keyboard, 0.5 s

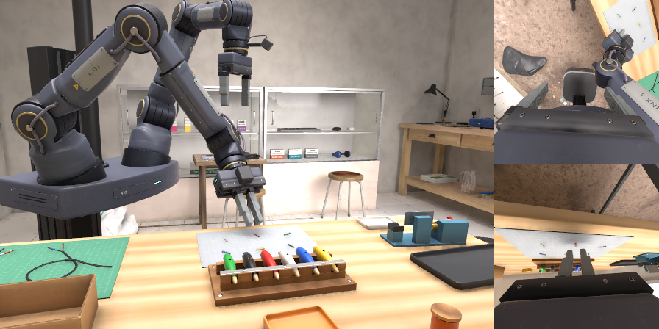R 16 249 695, 34 71 -62, 88 0 48, 14. L -31 -7 917, 0 100 0, -43 0 -90, 110. Camera 284, 0 18 98, 100 -1 0

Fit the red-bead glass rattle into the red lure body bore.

R> d1 f5 s6
